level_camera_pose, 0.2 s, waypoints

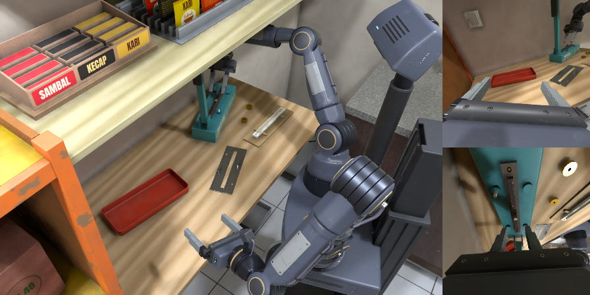R -14 878 1218, -16 82 -55, 96 1 -28, 38. L -33 845 567, -62 13 78, 78 28 57, 110. Base. Camera 998, 0 70 71, 100 0 0
R497720555484582445596501472038 L492711392438513578578528557110 B500500500

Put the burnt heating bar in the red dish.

R497721554 L492711392438513578577528557110
